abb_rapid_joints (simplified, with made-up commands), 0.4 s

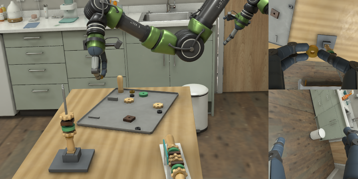R joints 6 -15 135 19 -97 30, 496 -230 240, 83 -12 -54, 38 -58 72, 126, tips 0 -75 146, 12 74 147, -12 74 147. L joints 57 29 94 -41 -107 -121, 315 713 267, 0 0 -100, -70 72 0, 16, tips 0 17 128, 12 -17 130, -12 -17 131. Torso joints 753. Base. Camera -695 1393 675, 72 -59 -35, -65 -76 -6
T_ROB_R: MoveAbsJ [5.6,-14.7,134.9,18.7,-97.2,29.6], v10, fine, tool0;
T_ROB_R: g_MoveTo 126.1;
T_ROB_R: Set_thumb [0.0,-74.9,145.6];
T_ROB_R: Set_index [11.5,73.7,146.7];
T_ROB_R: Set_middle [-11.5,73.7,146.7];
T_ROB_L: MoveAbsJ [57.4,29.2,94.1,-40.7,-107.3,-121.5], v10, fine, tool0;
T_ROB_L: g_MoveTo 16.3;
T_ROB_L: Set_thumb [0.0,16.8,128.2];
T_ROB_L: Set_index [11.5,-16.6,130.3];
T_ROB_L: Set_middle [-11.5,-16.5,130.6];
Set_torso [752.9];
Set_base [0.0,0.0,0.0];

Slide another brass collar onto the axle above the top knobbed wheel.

T_ROB_R: Set_thumb [0.0,-74.8,145.6];
T_ROB_R: Set_index [11.5,73.6,146.7];
T_ROB_R: Set_middle [-11.5,73.6,146.7];
T_ROB_L: MoveAbsJ [62.0,44.0,76.8,-38.9,-103.1,-122.6], v300, fine, tool0;
T_ROB_L: g_MoveTo 1.7;
T_ROB_L: Set_thumb [0.0,13.2,126.7];
T_ROB_L: Set_index [11.5,-12.5,128.4];
T_ROB_L: Set_middle [-11.5,-13.2,128.8];
Set_base [0.0,-0.1,0.0];
